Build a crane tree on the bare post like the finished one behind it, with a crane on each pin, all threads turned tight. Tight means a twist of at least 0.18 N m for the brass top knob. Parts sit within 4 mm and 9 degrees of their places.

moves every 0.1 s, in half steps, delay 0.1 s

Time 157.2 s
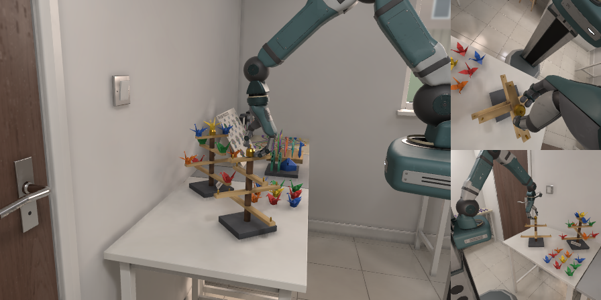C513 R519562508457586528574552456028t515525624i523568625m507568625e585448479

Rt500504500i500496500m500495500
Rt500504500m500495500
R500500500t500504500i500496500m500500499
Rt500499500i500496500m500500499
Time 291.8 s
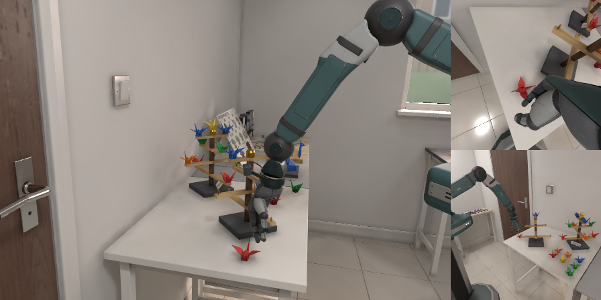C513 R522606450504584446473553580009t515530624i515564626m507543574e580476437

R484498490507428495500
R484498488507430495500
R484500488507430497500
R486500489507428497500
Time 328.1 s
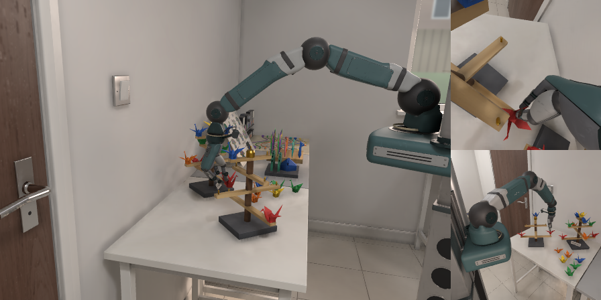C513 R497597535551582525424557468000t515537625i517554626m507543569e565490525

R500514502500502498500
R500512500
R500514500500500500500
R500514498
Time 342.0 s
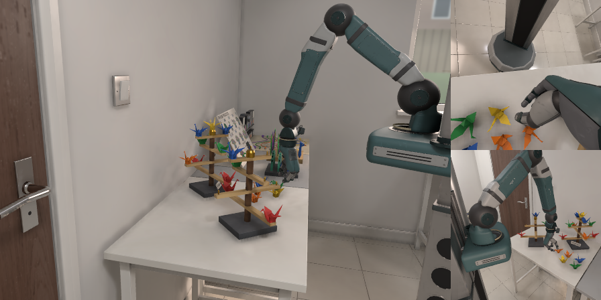C513 R556605566473580554536560429006t515532625i516562625m507544574e587462541

R508528512
R502510502
hold
hold
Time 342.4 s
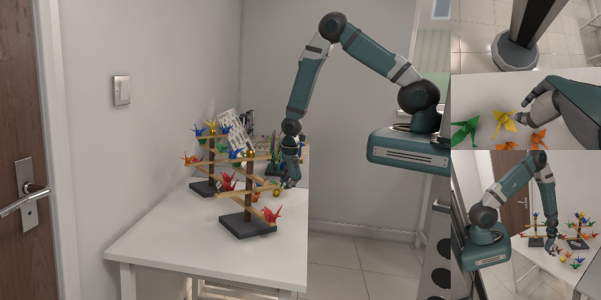C513 R557610569471580553538560430006t515532625i516562625m507544574e584468546

hold
R500498500
hold
R500498500
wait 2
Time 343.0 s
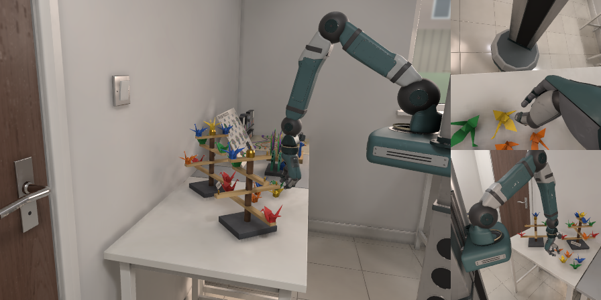C513 R557610569471580553538560430006t515532625i516562625m507544574e584468546

hold
R499508504
R496520507
R496530509500502500500
R495532511
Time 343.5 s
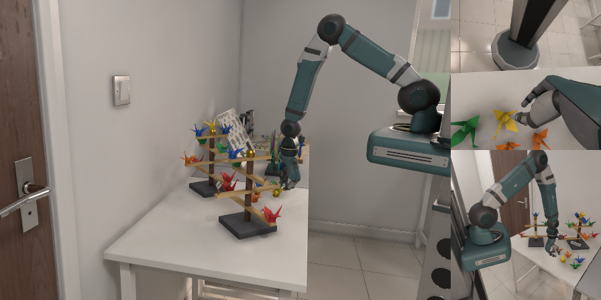C513 R557613570471580553538560430006t515532625i516562625m507544574e583469547

R494530515500504500500
R492528517
R492526517500502500500
R493522513500502500500
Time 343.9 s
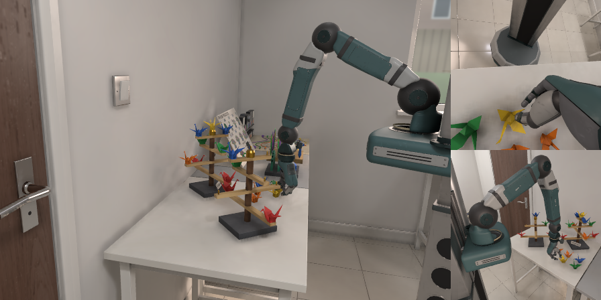C513 R555619573473580554536560429006t515532625i516562625m507544574e580475550

R496512507
hold
R500500500
hold
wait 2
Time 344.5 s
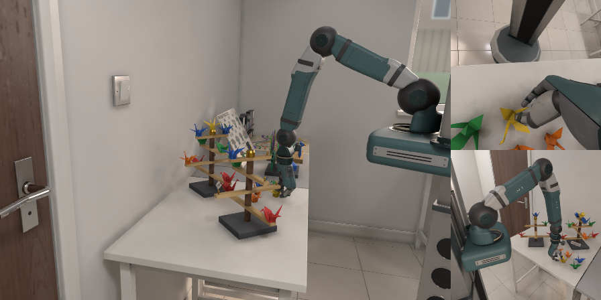C513 R555621574473580554535560428006t515532625i516562625m507544574e579478551

Rt500505500i500496500
hold
Rt500505500i500496500
Rt500505500i500495500
Rt500505500
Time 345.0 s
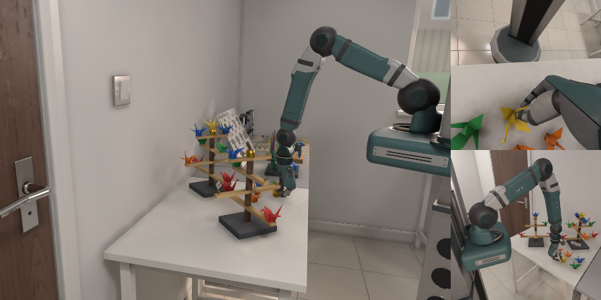C513 R555621574473580554535560428000t515537625i516558625m507544574e579478551

hold
Rt501504498i501497498m500500499
Rm500500498
R500486498500502500500m500500497
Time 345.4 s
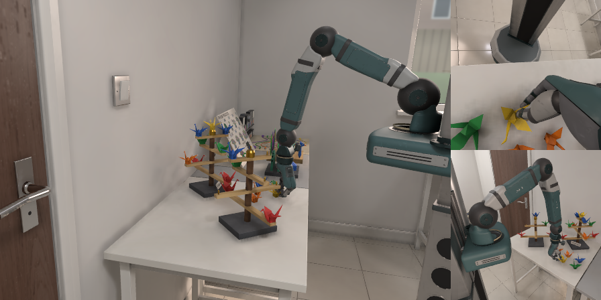C513 R555621574473580554535560429000t515539625i516557625m507544573e579478551

R501462496500506500500t500503499m500500497
R506440481500518500500
R511428461500536500500
R514426446500552498500
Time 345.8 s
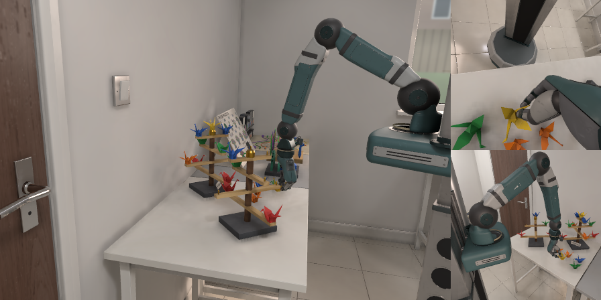C513 R555614572476580556531560427000t515538624i516557625m507544570e582472549

R517432436498564498500
R515440434500570498500
R515448436500572498500
R512452437500572498500
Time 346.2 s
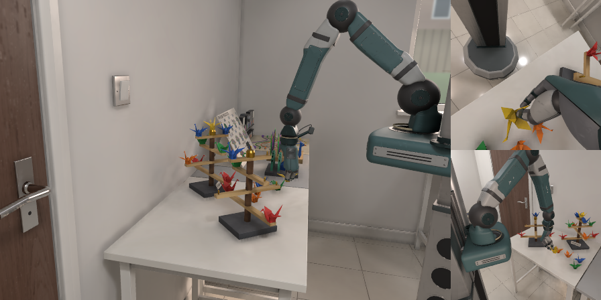C513 R559600560502580560498560420000t515539624i516557625m507544570e588460538

R510456439500574498500
R507458442500574498500
R502458447500574498500
R499458451500572498500
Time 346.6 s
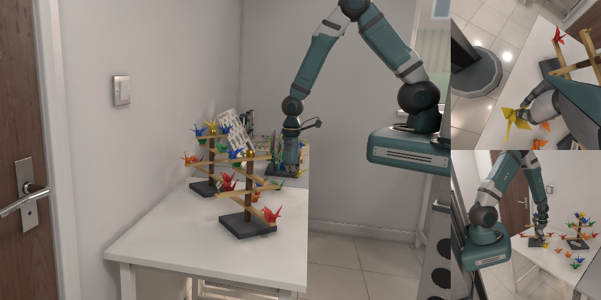C513 R563589545536580548454561435000t515539624i516557625m507544570e593453530

R496460456500572500500
R493462459502574500500
R488462462500574498500
R483460467500574498500
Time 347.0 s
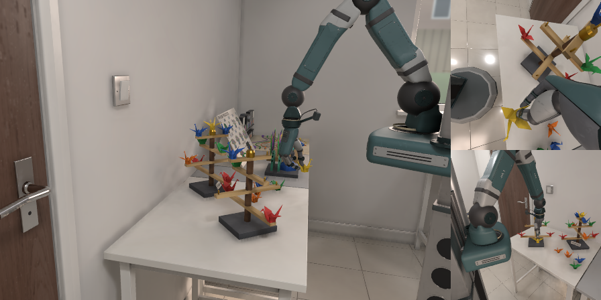C513 R563581535556579524428561468000t515539624i516557625m507544570e599448525

R480462471500574498500
R475462474502574500500
R470462477502572500500
R466462480502572498500
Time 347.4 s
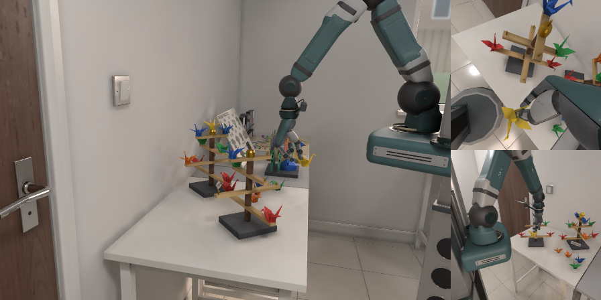C513 R559574528562579497421562504000t515539624i516557625m507544570e603445522

R465464482500572498500
R460462485502574498500
R458462486502574498500
R456462488502574498500
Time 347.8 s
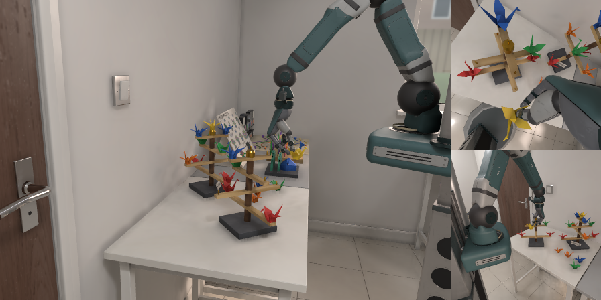C513 R550565523550578463438562548000t515539624i516557625m507544570e606443521

R452462487502574498500
R449462488502574500500
R447464488502572500500
R447464490502572498500
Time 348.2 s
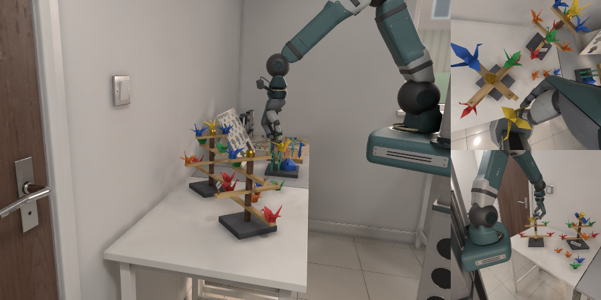C513 R539557519525579444472561574000t515539624i516557625m507544570e607443520

R445468489502572498500
R445472489502570498500
R449478490502564498500
R459490493502552500500
